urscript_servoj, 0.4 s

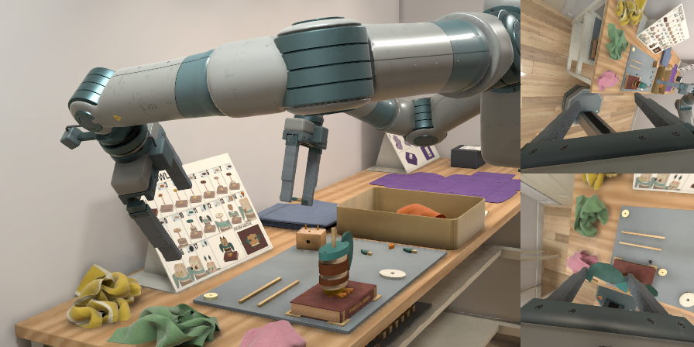R joints 57 22 -58 106 70 -97 -113, 564 -10 265, 0 31 -95, 7 -95 -31, 94. L joints -18 93 9 94 132 -76 20, 464 513 359, 7 -63 -77, 38 -70 60, 128. Torso joints 883. Base. Camera -331 1461 680, 55 -81 -20, -83 -55 -3
servoj([0.9943, 0.3880, -1.0059, 1.8444, 1.2155, -1.6870, -1.9788]) # right
rq_move(69) # right
servoj([-0.3124, 1.6162, 0.1641, 1.6451, 2.2970, -1.3329, 0.3547]) # left
rq_move(0) # left
set_torso([0.883])
set_base([0.000, 0.000, 0.0000])

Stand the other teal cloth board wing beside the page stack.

servoj([0.9795, 0.4528, -0.9915, 1.9595, 1.2896, -1.6124, -2.3056]) # right
rq_move(88) # right
servoj([-0.7635, 1.7733, 0.2814, 1.5837, 2.6931, -1.1528, 0.0375]) # left
set_base([0.000, 0.000, 0.0003])
